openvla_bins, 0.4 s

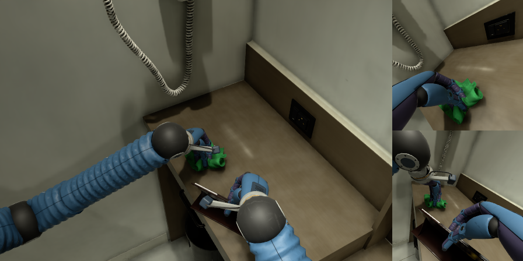R 88 174 897, -26 45 86, 40 -76 52, 22, tips 16 15 145, 23 51 141, 6 53 142, -11 50 138. L 29 91 1073, 30 67 68, -11 73 -67, 1, tips 11 -36 144, 23 -49 142, 6 -54 143, -10 -43 137. Camera 846, -5 -71 -71

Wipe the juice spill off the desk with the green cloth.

128 128 128 128 128 128 12 127 131 129 127 126 127 128 126 127 128 128 128 132 107 148 128 128 128 0 128 128 128 128 128 128 128 128 128 128 128 128
